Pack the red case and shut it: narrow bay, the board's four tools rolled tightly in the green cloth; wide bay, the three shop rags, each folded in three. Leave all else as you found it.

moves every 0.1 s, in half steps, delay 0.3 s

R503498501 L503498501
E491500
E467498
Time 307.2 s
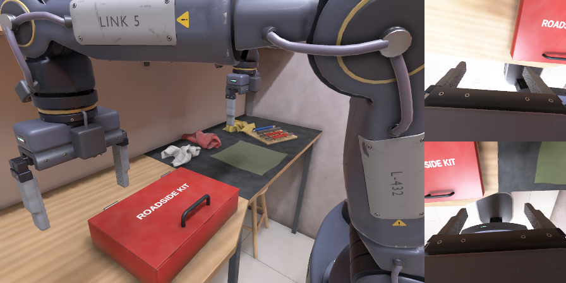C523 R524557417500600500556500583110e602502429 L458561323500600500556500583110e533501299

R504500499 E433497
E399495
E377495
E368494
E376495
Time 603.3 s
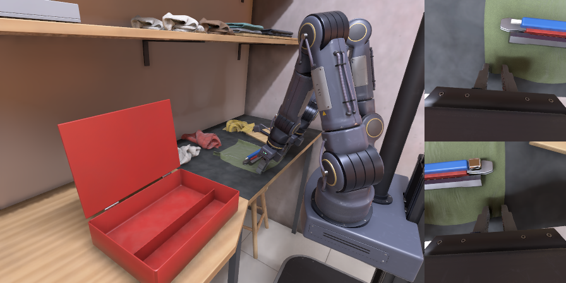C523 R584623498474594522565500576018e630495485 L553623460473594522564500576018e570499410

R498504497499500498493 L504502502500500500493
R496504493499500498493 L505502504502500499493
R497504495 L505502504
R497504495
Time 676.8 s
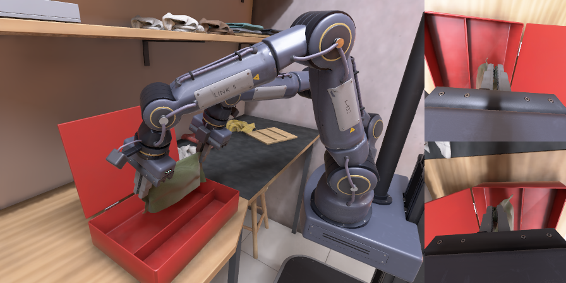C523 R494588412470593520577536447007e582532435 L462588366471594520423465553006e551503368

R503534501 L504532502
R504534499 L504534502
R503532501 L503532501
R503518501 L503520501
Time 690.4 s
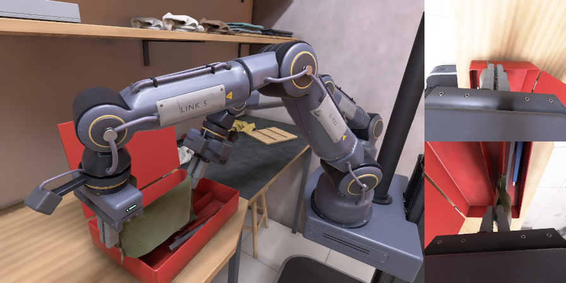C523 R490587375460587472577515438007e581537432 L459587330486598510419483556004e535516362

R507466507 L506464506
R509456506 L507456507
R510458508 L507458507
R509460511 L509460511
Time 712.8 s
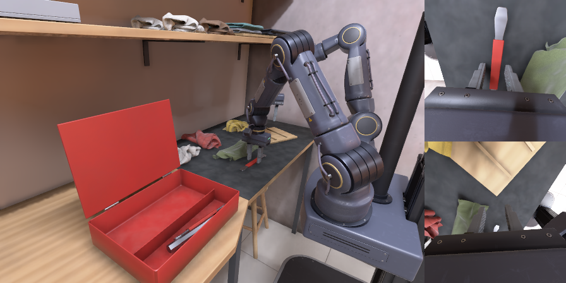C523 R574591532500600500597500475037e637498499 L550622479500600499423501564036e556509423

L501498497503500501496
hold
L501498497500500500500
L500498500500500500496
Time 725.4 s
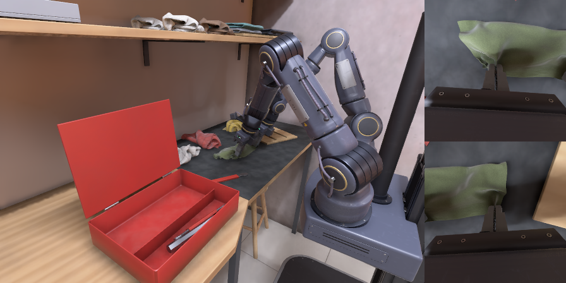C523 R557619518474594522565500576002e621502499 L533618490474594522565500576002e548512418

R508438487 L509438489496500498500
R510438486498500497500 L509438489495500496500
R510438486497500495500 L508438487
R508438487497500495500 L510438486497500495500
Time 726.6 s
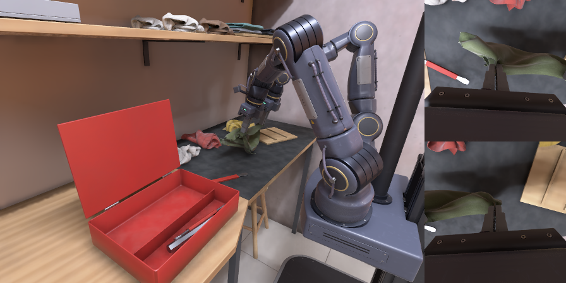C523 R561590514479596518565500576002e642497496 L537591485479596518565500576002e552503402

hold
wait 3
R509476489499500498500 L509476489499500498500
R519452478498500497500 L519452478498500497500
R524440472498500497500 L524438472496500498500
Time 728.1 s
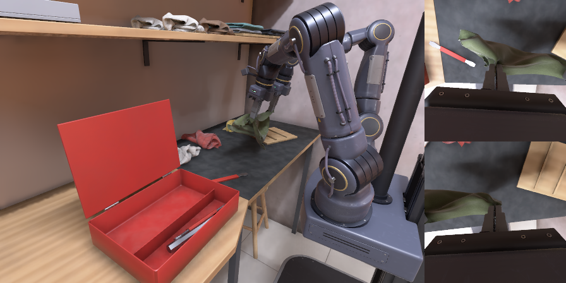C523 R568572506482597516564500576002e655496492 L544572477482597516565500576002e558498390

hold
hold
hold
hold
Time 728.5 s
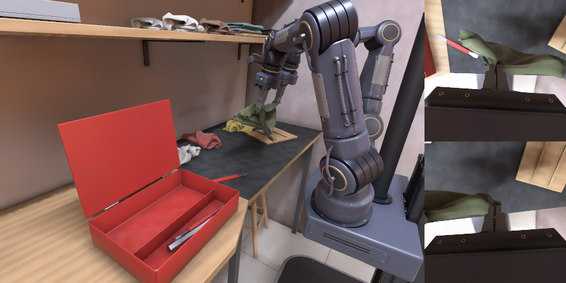C523 R573561501484598514564500576002e660496492 L548561472484598514565500576002e561497386

hold
hold
hold
hold
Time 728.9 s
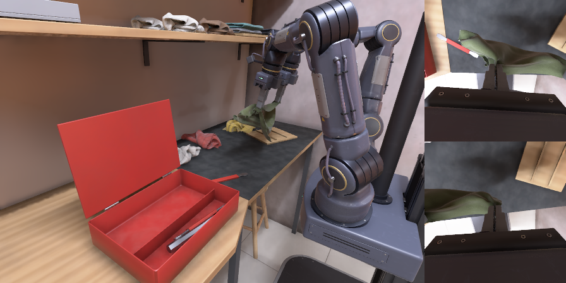C523 R573561501484598514564500576002e660496492 L548561472484598514565500576002e561497386

hold
hold
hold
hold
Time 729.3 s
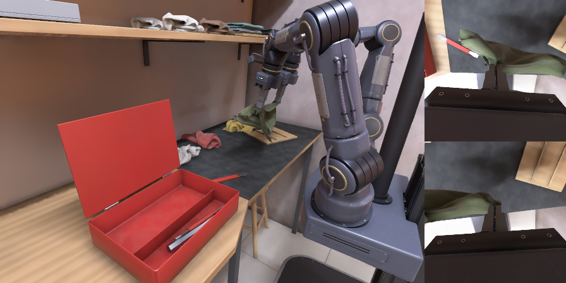C523 R573561501484598514564500576002e660496492 L548561472484598514565500576002e561497386

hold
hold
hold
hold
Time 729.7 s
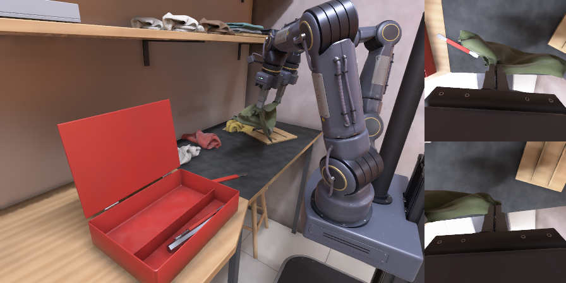C523 R573561501484598514564500576002e660496492 L548561472484598514565500576002e561497386

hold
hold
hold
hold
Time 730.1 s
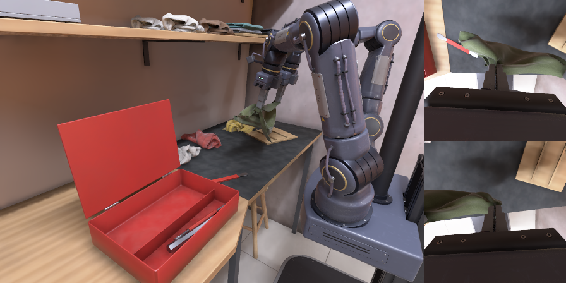C523 R573561501484598514564500576002e660496492 L548561472484598514565500576002e561497386

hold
R503526501499500498500 L503528501499500498500
R507554503 L507556503e483506514
R508572504498500497500 L508572504498500497500
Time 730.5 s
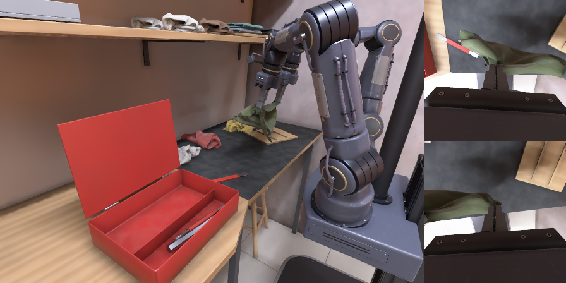C523 R573561501484598514564500576002e660496492 L548561472484598514565500576002e561497386

R508568502 L509568503
R507568503496500498500 L507568503498500497500
R504564507496500498500 L503566505498500497500
R491556516497500495500 L491556516495500496500
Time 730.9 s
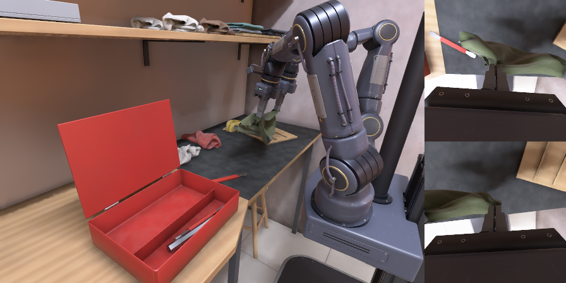C523 R573572502486598512564500576002e658496492 L549572473486598512565500576002e559498388

R478548524496500493500 L478546524493500493500
R468540531492500491500 L468538531493500490500
R466536532492500491500 L465538533493500490500
R466536535492500491500 L463536535492500491500
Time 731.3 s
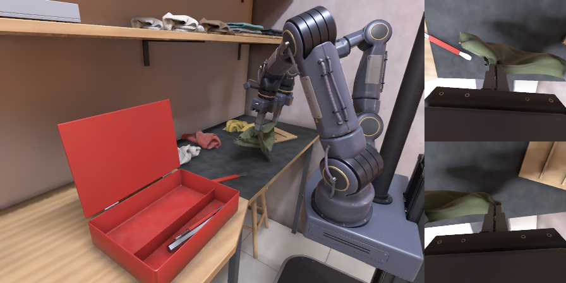C523 R573585504489599510565500576002e652496493 L548585475488599509565500576002e555500394

R466534535492500491500 L465534533492500491500
R466534532492500491500 L466534532493500490500
R467534530493500490500 L468536531492500491500
R468534528493500490500 L468534528492500491500
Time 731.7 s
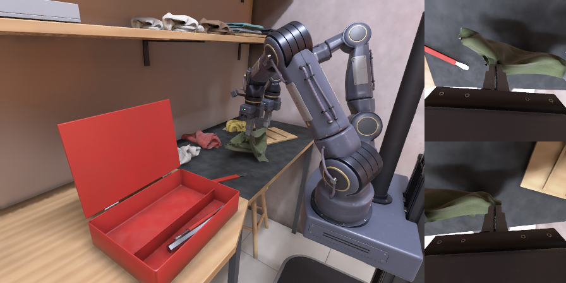C523 R565593512496600503565500576002e638498498 L541593483496600503565500576002e548506406

R470534527492500491500 L470536527492500491500
R472536526492500491500 L471536525494500492500
R472536526493500493500 L473534525494500492500
R472534526494500492500 L472532526492500491500
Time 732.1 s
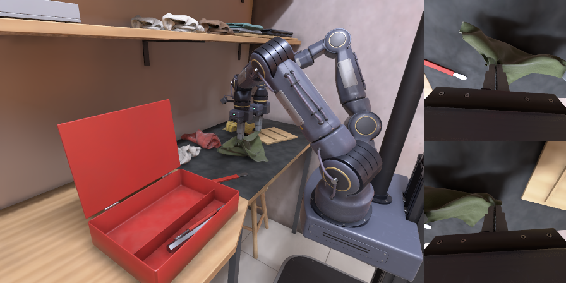C523 R559600517503600498564500576002e624503503 L535600489502600498565500576002e542515416

R472534526493500490500 L472534526492500491500
R474532522493500490500 L475532524493500493500
R477528520493500493500 L476530521493500493500
R479524519494500494500 L479526519494500492500
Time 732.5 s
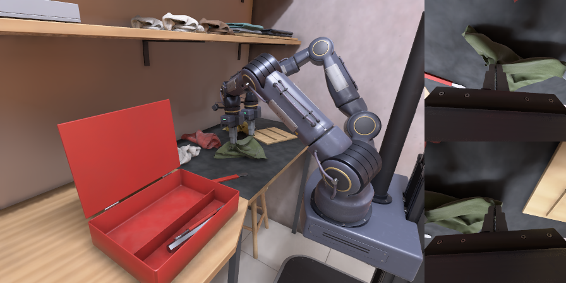C523 R553607523509599492564500576002e613510508 L528607494509599492565500576002e538525425

R481522518494500494500 L482524517494500492500
R482522517494500492500 L482522517494500494500
R484522516496500493500 L484520516494500494500
R491514508498500497500 L489512509
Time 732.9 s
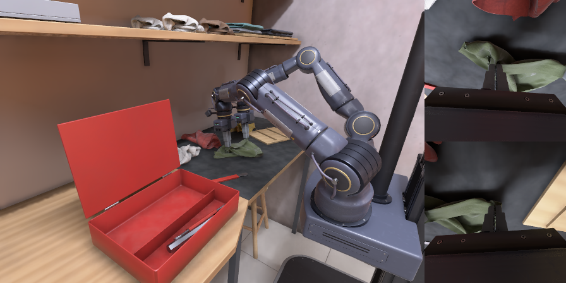C523 R547614529516598486564500576002e604519512 L522614500516598487565500576002e536536434

hold
R502496499500500500500
hold
hold
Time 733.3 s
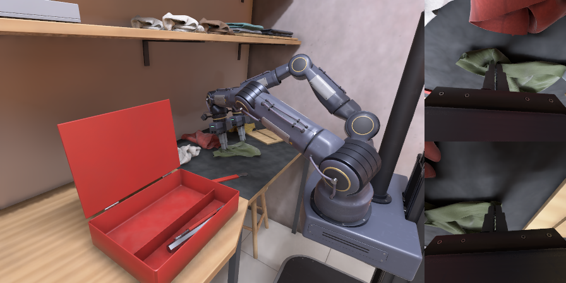C523 R544618532520597483565500576002e598526515 L519618503520597483565500576002e536546441

hold
L501500497500500500511
hold
hold
hold
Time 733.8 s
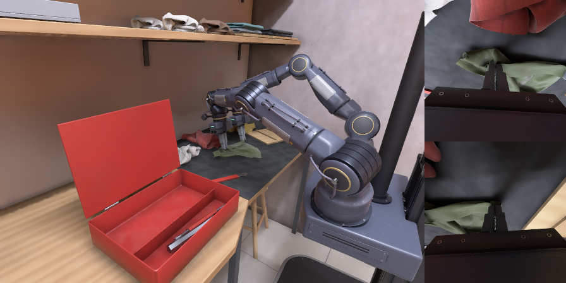C523 R544618532520597483565500576002e598527515 L519618503519597483565500576002e536546441

L503498498500500500513
hold
hold
hold
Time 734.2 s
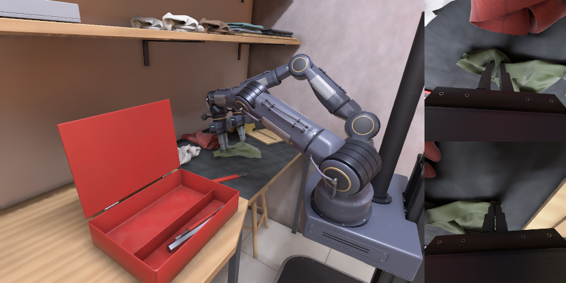C523 R544618532520597483565500576002e598527515 L519618503519597483565500576020e536546441

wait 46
L501496497
L499488498
L498478501
L498474501
L499474498
L501474490505500504500
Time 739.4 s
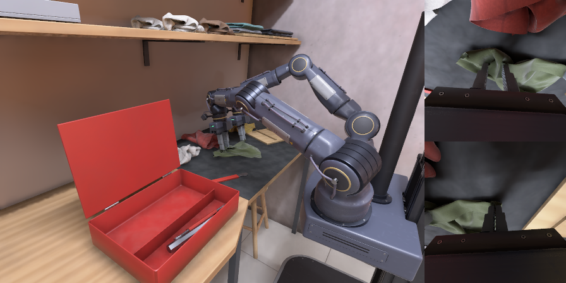C523 R544618532520597483565500576002e598527515 L519617503520597483565500576026e536546441

L501472480507500507503
L503470469509500511500
L504470463512500514505e492436438
L505470461513500515500
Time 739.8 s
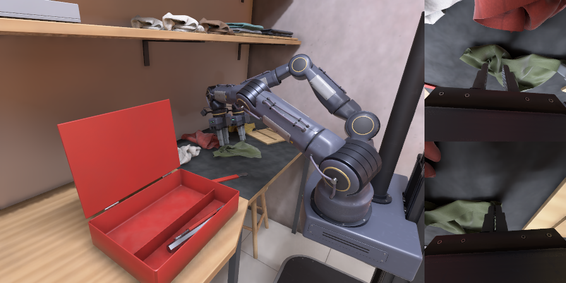C523 R544618532520597483565500576002e598527515 L519612503519597484565500576026e537543440

L504470459513500515503
L505470461513500515500
L504472463512500514500
L503482476507500507500
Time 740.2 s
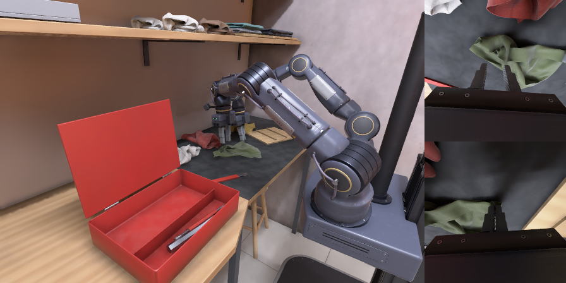C523 R544618532520597483565500576002e598527515 L520606496509599492565500576031e536530427

hold
L502498499500500500500
hold
L503500498501502502500
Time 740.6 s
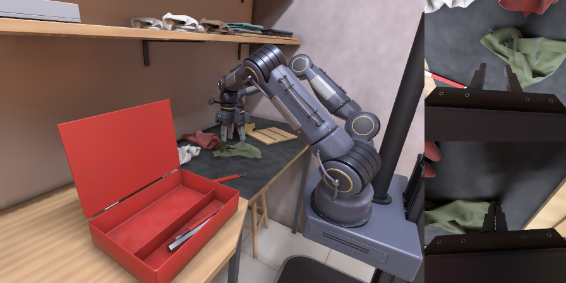C523 R544618532520597483565500576002e598527515 L520601489500600500565500576034e538519416

L510504501504514499500
L519508504509530499500
L525510505512538499500
L527512504513538501500
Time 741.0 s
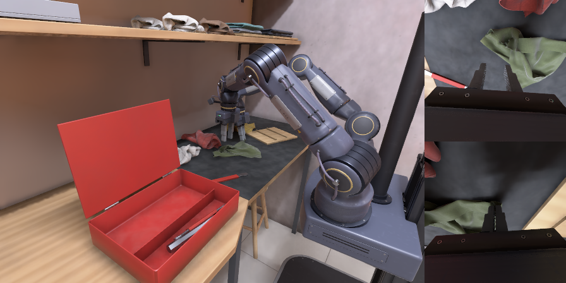C523 R544618532520597483565500576002e598527515 L520601489500600500565500576034e538519416

L526510507513536501500
L526510507511538502500
L525510505512538504500
L527510504512538504500
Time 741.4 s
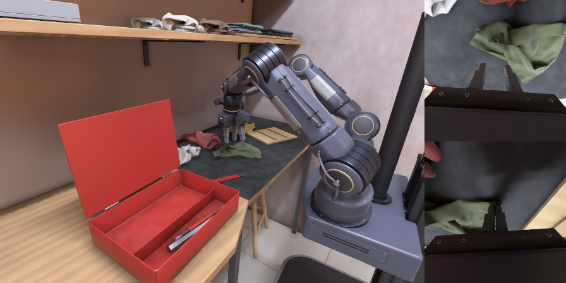C523 R544618532520597483565500576002e598527515 L525604490501600508581495558034e537518413

L527510504512536504500
L525510505512536504500
L526510507513538505500
L525510505514538507500
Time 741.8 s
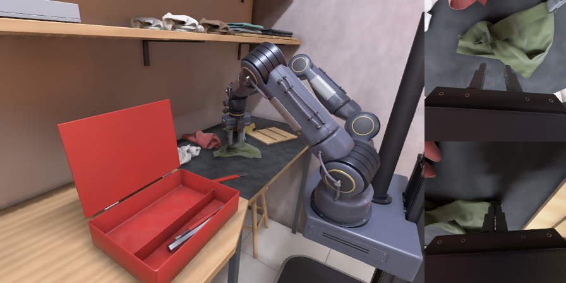C523 R544618532520597483565500576002e598527515 L530606492502599516594493533034e536518410

L525510505513534508500e484510491
L523512506512532507500e484512494
L519518507511526505500
L514522507509520503500
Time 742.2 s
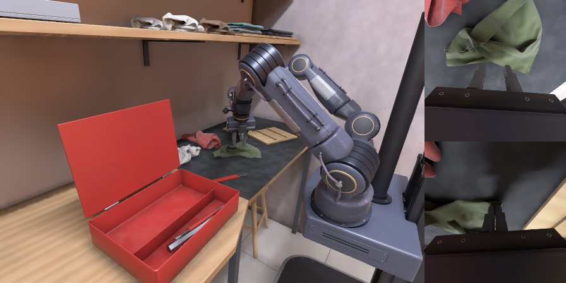C523 R544618532520597483565500576002e598527515 L535609493504597524600495506034e534519408

L509528506507510503500
L507534507506504501500
L504534507
L503532508504500499500
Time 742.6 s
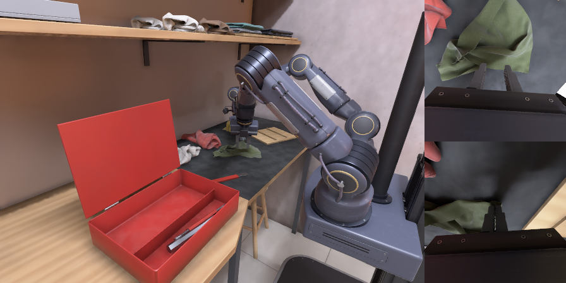C523 R544618532520597483565500576002e598527515 L539612495505595530599499488034e531521407

L501524504
L502516499
L502510499
L502510499
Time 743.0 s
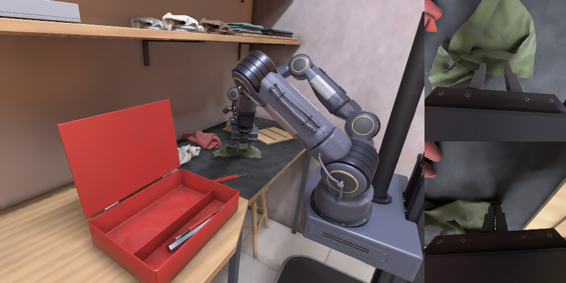C523 R544618532520597483565500576002e598527515 L540619497505594534599500484034e530524410

hold
hold
L500504500500500500495
hold
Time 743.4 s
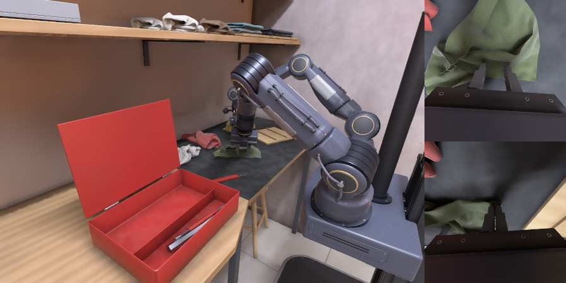C523 R544618532520597483565500576002e598527515 L540622497505594534599500484034e530525411

L501502497
hold
hold
hold
L503502498499500498496
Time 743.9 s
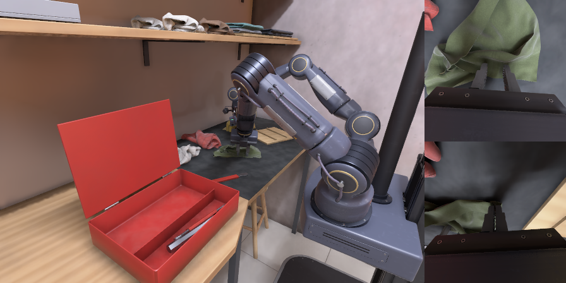C523 R544618532520597483565500576002e598527515 L540622497505594534599501485029e530525411

hold
hold
hold
L502502499500500500496
hold
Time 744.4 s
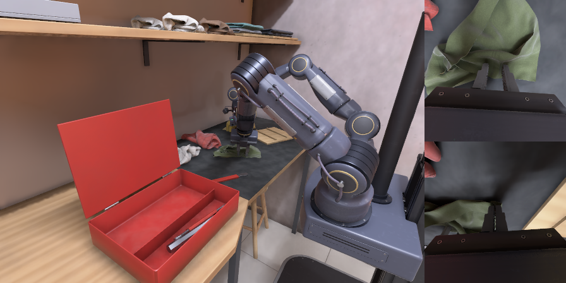C523 R544618532520597483565500576002e598527515 L540622497505594534599500485026e530525411

hold
hold
L503502498499500498496
hold
hold
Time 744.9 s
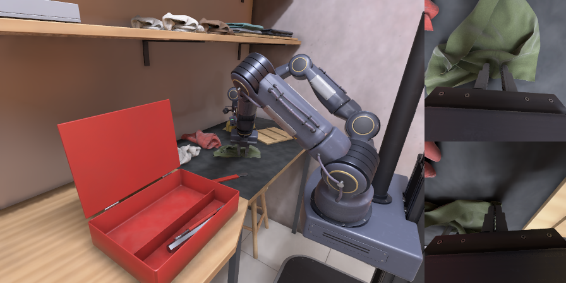C523 R544618532520597483565500576002e598527515 L540622497505594534599501485022e530525411

hold
L502502499500500500495
hold
hold
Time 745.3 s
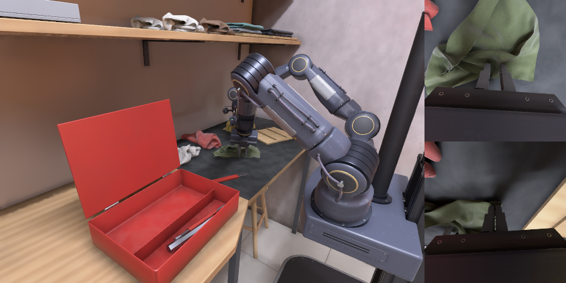C523 R544618532520597483565500576002e598527515 L540622497505594534599500485018e530525411

hold
L503502498500500500495
hold
hold
hold
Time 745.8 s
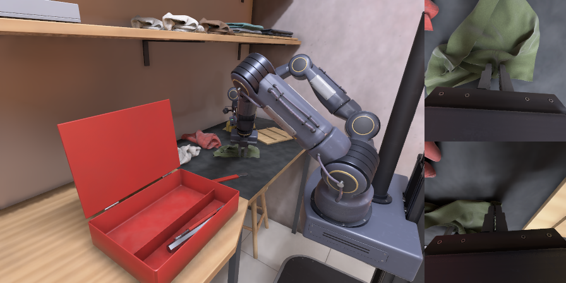C523 R544618532520597483565500576002e598527515 L540622497505594534599500485013e530525411

L502502499499500498495
hold
hold
hold
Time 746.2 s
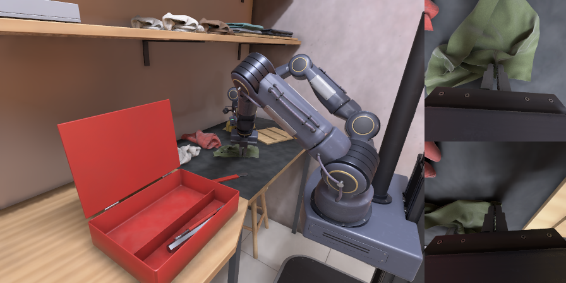C523 R544618532520597483565500576002e598527515 L540622497505594534599501485002e530525412

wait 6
L508490494500496500500
L514480493500492500500
L519470492500490500500
L519470492500490500500
L518472491500488500500
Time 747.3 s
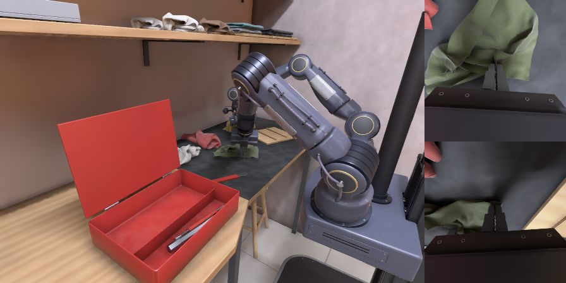C523 R544618532520597483565500576002e598527515 L540621497504594534599500487002e530524411

L519476489500486500500
L523480487500484500500
L527486482500482500500
L530490480500482500500
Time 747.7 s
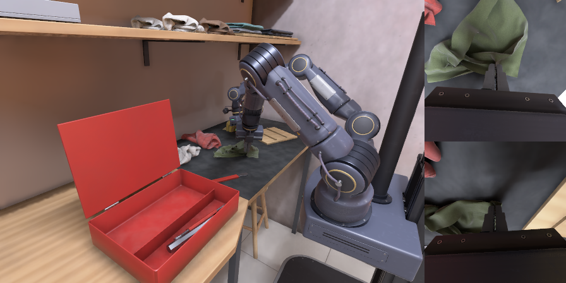C523 R544618532520597483565500576002e598527515 L544616495502594534600500495002e535519410

L532494479499480498500
L532494479499480498500e526480499
L532494479500480500500e529480500
L529494478501480502500
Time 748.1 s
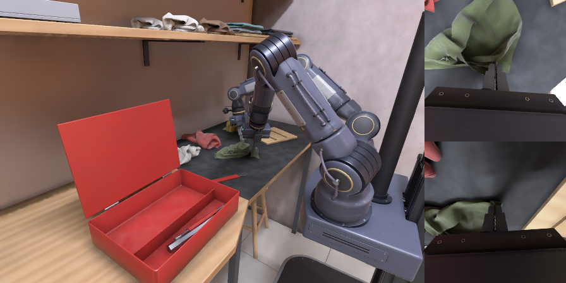C523 R544618532520597483565500576002e598527515 L549613492497594534600500507002e541513409

L530496480500480500500
L528498481500480500500
L528502484500480500500
L526506485500480500500
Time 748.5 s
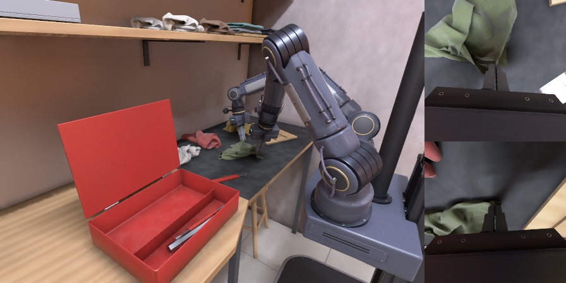C523 R544618532520597483565500576002e598527515 L556612488492594534598500522002e548508409

L524508486500480500500
L522510485500482500500
L523510484500482500500
L524510486500482500500
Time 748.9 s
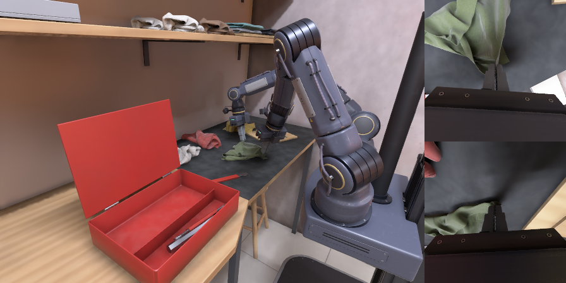C523 R544618532520597483565500576002e598527515 L561613485488594532593500536002e555504410

L523508487500482500500
L513504491500488500500
hold
hold
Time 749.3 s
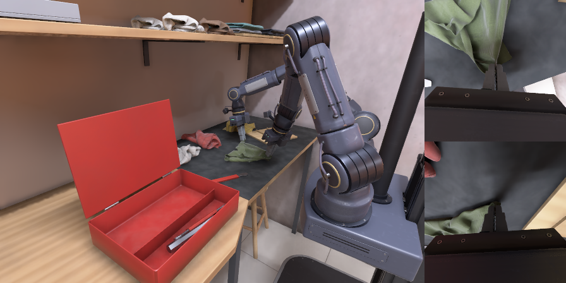C523 R544618532520597483565500576002e598527515 L566615482484594530588500548002e561502413

L501500497
hold
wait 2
L494480499497500499500
L487460502496500498500
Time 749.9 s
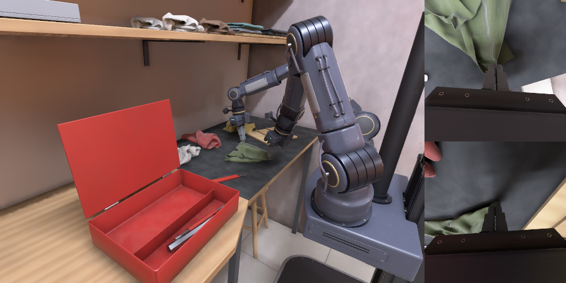C523 R544618532520597483565500576002e598527515 L567616481483594530586500551002e564502414

L482450502495500496500
L482450502495500496500
L481450503496500498500
L481452503496500498500
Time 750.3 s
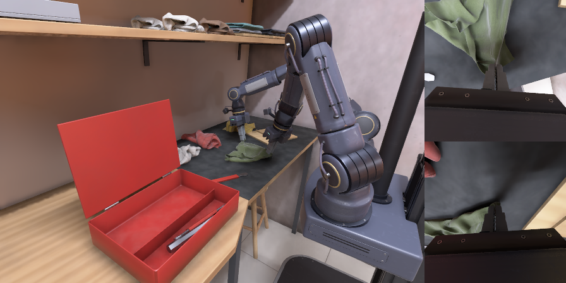C523 R544618532520597483565500576002e598527515 L565611482484595528586500551002e562502411

L479456505496500498500
L476458507496500498500
L470462508494498499500
L465466509494498499500
